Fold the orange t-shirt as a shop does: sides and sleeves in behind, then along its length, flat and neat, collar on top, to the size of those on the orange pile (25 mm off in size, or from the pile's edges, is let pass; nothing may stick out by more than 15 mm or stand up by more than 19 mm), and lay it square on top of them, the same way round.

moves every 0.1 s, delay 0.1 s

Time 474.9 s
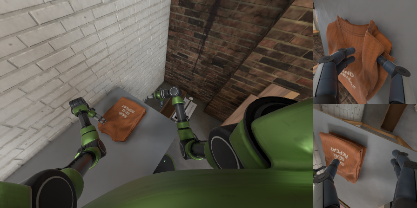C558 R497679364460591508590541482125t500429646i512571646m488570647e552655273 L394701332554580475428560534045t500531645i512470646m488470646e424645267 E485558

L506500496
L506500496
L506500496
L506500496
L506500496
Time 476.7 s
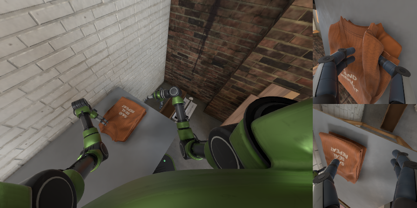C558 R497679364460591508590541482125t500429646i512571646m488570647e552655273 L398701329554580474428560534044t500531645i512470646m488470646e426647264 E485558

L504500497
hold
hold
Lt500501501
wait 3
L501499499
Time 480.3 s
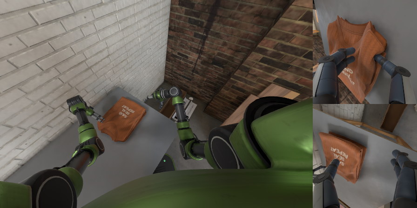C558 R497679363460591508590541482125t500429646i512571646m488570647e552655273 L391698334554580475428560534044t500531645i512470646m488470646e421643270 E485558

L492500504
L490500505
L489499507
L488499508
L487498510
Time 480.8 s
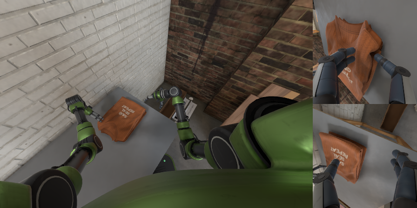C558 R497679364460591508590541482125t500429646i512571646m488570647e552655273 L387699336554580474428560534044t500531645i512470646m488470646e419641273 E485558

L488497510
L491497509
L494497509500500500500
L498498510
L501498512
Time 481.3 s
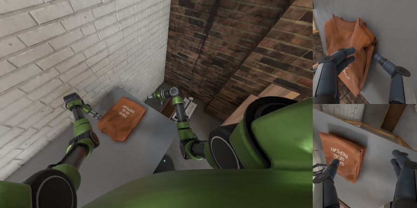C558 R497679363460591508590541482125t500429646i512571646m488570647e552655273 L383698340555580474428560534044t500531645i512470646m488470646e415636277 E485558

L505498513
L506498515
L508498515
L509498516
L510498516
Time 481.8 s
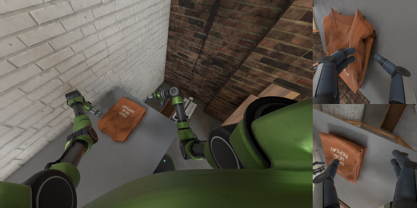C558 R497679363460591508590541482125t500429646i512571646m488570647e552655273 L384698345555580474428560534044t500531645i512470646m488470646e414633282 E485558

L511499515
L511499514
L511499513
L511499512
L510499512
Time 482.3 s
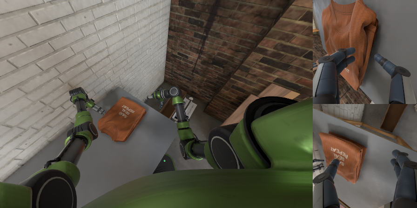C558 R497679363460591508590541482125t500429646i512571646m488570647e552655273 L388698351555580474428560534044t500531645i512470646m488470646e414630286 E485558

L510500512
L510501512
L510501512
L509500511
L509500510
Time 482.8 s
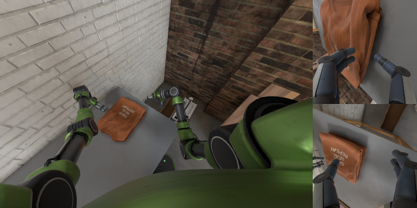C558 R497679363460591508590541482125t500429646i512571646m488570647e552655273 L392698357555580474428560534044t500531645i512470646m488470646e415626290 E485558

L508500508
L506499506
hold
hold
hold
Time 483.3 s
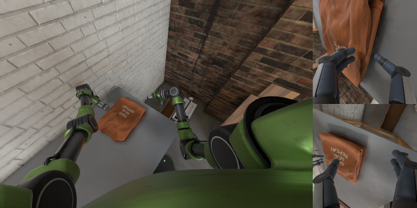C558 R497679363460591508590541482125t500429646i512571646m488570647e552655273 L394699360555580474428560534044t500531645i512470646m488470646e415623293 E485558

L501499499
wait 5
L501498498
hold
hold
hold
L501497498500500501500t500497500i500504500m500504500
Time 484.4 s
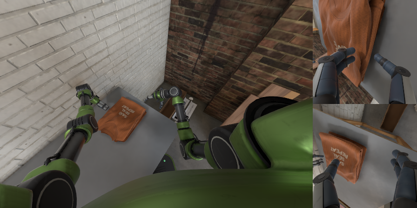C558 R497679363460591508590541482125t500429646i512571646m488570647e552655273 L394699360555580474428560534044t500531645i512470646m488470646e415623293 E485558

L501494498501500502500t500496500m500505500
L501489498502500504500t500496500i500505500
L501485497503500506500t500496500i500504500m500505500
L501482497503500507500t500496500i500504500m500504500
L502482495504500508500t500496500i500504500m500504500
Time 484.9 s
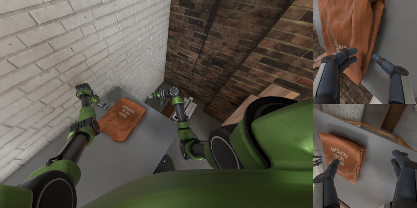C558 R497679363460591508590541482125t500429646i512571646m488570647e552655273 L394696360551583476425556535034t500526645i512475646m488475646e417627291 E485558

L502484495504500509500t500496500i500504500m500504500
L502487495504500510500t500496500i500504500m500504500
L502491495505500511500t500496500i500504500m500504500
L503495494506500511500t500496500i500504500m500504500
L503497494506500512500t500496500i500504500m500504500
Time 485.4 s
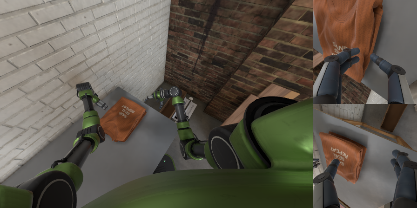C558 R497679363460591508590541482125t500429646i512571646m488570647e552655273 L394691359540590481419544538023t500520645i512480646m488481646e422634284 E485558

L502498494506501513500t500496500i500504500m500504500
L502498494506501513500t500496500i500504500m500504500
L502498493506501513500t500496500i500504500m500504500
L502498493506500513500t500496500i500504500m500504500
L502498493507500513500t500496500i500504500m500504500
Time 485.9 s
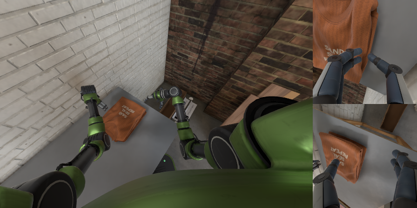C558 R497679363460591508590541482125t500429646i512571646m488570647e552655273 L394690357523597489413526542011t500515645i512486646m488486646e429642277 E485558

L502499493507500514500t500496500i500504500m500504500
L502499492506500514500t500496500i500504500m500504500
L502499492506500514500t500496500i500504500m500505500
L502499491506500513500t500496500i500504500m500505500
L502499491506500513500t500496500i500504500m500505500
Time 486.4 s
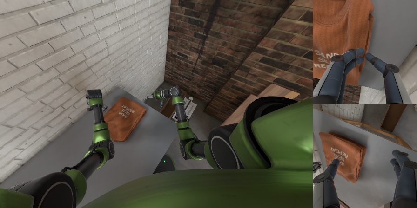C558 R497679363460591508590541482125t500429646i512571646m488570647e552655273 L395690354505600497410506543000t500509645i512491646m488492646e434647268 E485558

L502499491507500513500t500500501i500501500m500501500
L502499491507501513500t500497499i500503499m500503499
L502499491507501513500t500493497i500505498m500505498
L502499491506501514500t500492496i500506497m500506497
L502500491506500514500
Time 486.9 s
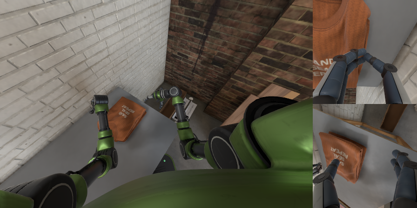C558 R497679364460591508590541482125t500429646i512571646m488570647e552655273 L395690352488599506411486543000t500505644i512495646m488496646e440651259 E485558

L502500490506500514500t500499500i500501500m500501500
L502500490506500513500
L502500490506500512500m500501500
L502500491506500511500
L501500492505500509500m500502499
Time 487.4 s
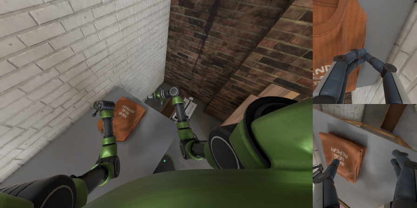C558 R497679364460591508590541482125t500429646i512571646m488570647e551655274 L395690348470594514415467541000t500505645i512495646m488496646e443654250 E485558

L501499494504500507500
hold
hold
hold
hold
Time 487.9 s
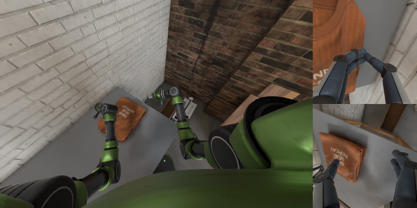C558 R497679364460591508590541482125t500429646i512571646m488570647e551655274 L395690347463591518418459540000t500505645i512495646m488496646e445655245 E485558

hold
hold
L500500499
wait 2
L500501498
L499502497
L498504496
L497505495
L497507494
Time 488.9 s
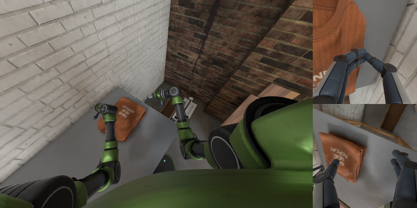C558 R497679364460591508590541482125t500429646i512571646m488570647e551655274 L394691346463591518418459540000t500505645i512495646m488496646e445655245 E485558

L496508494
L496509494500501500500
L497510494
L498510495
L498510496
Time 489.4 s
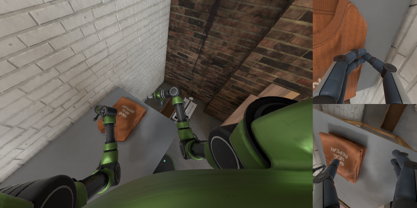C558 R497679364460591508590541482125t500429646i512571646m488570647e551655274 L393695344464591518418459541000t500505645i512495646m488496646e445655243 E485558

L499511497
L499512498
L499512498t500497499i500502499m500503499
L498511499t500494497i500505498m500505498
L497510499t500493497i500506498m500506498
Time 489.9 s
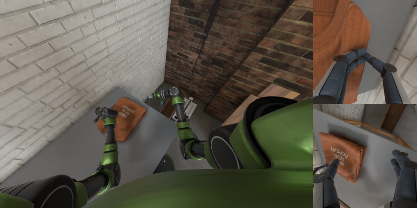C558 R497679364460591508590541482125t500429646i512571646m488570647e551655274 L392699344464591518418459541000t500505645i512495646m488496646e445656242 E485558

L497509500
L495507502t500494497m500506498
L494506503
L494505503
L495503502t500494497
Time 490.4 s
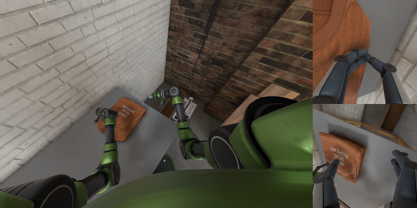C558 R497679364460591508590541482125t500429646i512571646m488570647e551655274 L391703344464591518418459541000t500504644i512496646m488497646e445655243 E485558

hold
hold
L500500500
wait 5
L500500499
L500503499
L500506499
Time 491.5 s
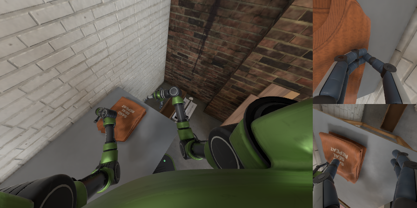C558 R497679364460591508590541482125t500429646i512571646m488570647e551655274 L390703345464591518418459541000t500504644i512497646m488497646e444655244 E485558

L500508499
L500509499
L500510499t500493497
Lt500493497
Lm500504498
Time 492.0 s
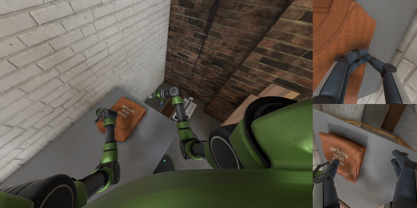C558 R497679364460591508590541482125t500429646i512571646m488570647e551655274 L390705345463591518418459541000t500504644i512498645m488499645e444655244 E485558

L499507500
hold
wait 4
L499501500
L499500499
L499496499
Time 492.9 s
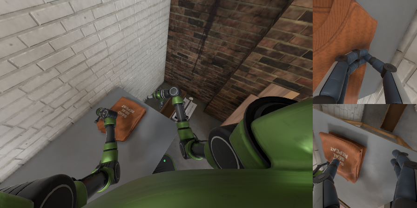C558 R495680364460591508589541481125t500429646i512571646m488570647e548656274 L387706347464591518419459541000t500504645i512499645m488499645e441656245 E485558

L499491499
L499484499
L500479499
L500478499
L500479499
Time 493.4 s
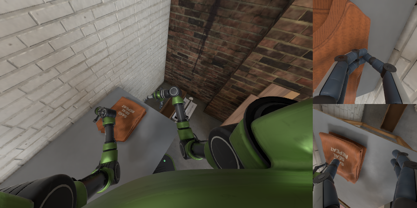C558 R497679364460591508590541482125t500429646i512571646m488570647e552655274 L390700345464591518418459541000t500504644i512497646m488498646e445655244 E485558

L500483499
L500487499
L501492500t500495498i500503499m500504499
L503495500t500499500i500499500m500501500
L505497502t500499500m500500499
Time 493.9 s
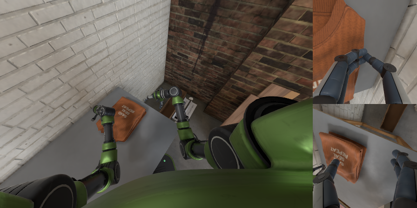C558 R497679364460591508590541482125t500429646i512571646m488570647e551655274 L390695345464591518418459541000t500504645i512497646m488497646e445655244 E485558

L508498503t500499500m500500499
L511499504i500501500
L514499505t500499499m500501500
L517499507
L519499508
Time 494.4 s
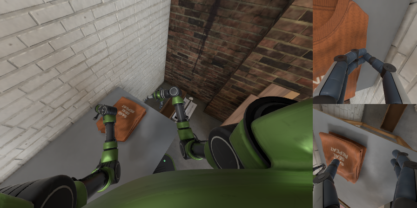C558 R497679364460591508590541482125t500429646i512571646m488570647e551655274 L393695347463591518418459541000t500504645i512496646m488496646e445655245 E485558

L520499509
L521499510i500502499m500502499
L521500510t500498499
L522500511
L521499510
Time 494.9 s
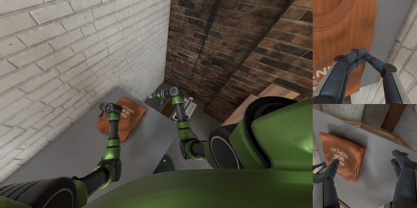C558 R497679364460591508590541482125t500429646i512571646m488570647e551655274 L401695351463591518418459541000t500504645i512496646m488496646e446655247 E485558

L520499510
L519499510
L517499510
L515501510
L514503509
